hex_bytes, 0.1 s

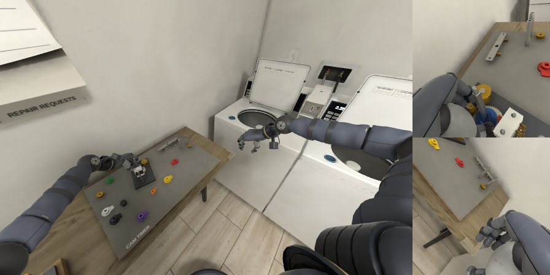R 209 497 493, 3 99 13, -90 -3 44, 39, tips 15 19 125, 21 74 126, 4 74 125, -12 74 122, -28 76 110. L -364 596 453, 42 91 3, 2 2 -100, 10, tips 16 -29 125, 15 -64 126, 7 -44 64, -10 -43 57, -22 -41 52. Base. Camera 1511, 0 65 76, 100 0 0

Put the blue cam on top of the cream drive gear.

80080080080080080096A800800800800800800800800800800800800800800800800800800800800800DC47FA82D8067FA7CC8077FA80181280080981A80580D82B800800800
